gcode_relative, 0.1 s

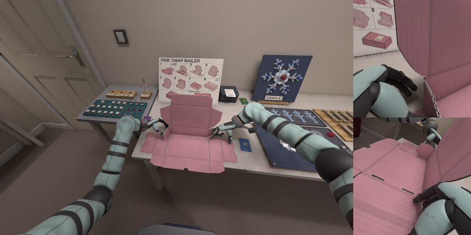R 549 -171 12, -33 8 -94, 21 98 0, 59, tips 12 -10 103, 13 86 105, 5 37 63. L 575 121 32, -13 -72 -68, -98 17 0, 43, tips 12 -11 104, 18 -67 105, 3 -67 105. Base. Camera 178 10 534, 70 8 -71, 10 -99 -2

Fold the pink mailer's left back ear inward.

T1 G91 G1 X0.0 Y0.0 Z0.0 A0.0 B0.0 C0.0 S43.8
T1 M100 (thumb) 0.0 -0.9 -0.8
T2 G91 G1 X-0.4 Y-1.3 Z-0.7 A-0.3 B0.2 C-0.2 S43.4
